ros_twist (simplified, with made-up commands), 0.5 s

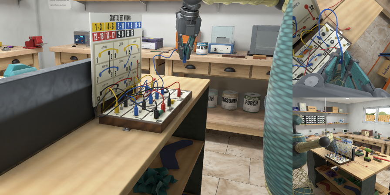R 586 -277 1090, 25 -29 -93, -76 -65 0, 11. Base. Camera 52 684 1219, 57 -77 -27, -80 -60 2

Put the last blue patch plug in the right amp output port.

twist: {linear: {x: -0.046, y: 0.118, z: -0.092}, angular: {x: 0.00, y: 0.00, z: 0.00}}
gripper: {position: 0.002}
cmd_vel: {linear: {x: 0.000, y: 0.000}, angular: {z: 0.000}}
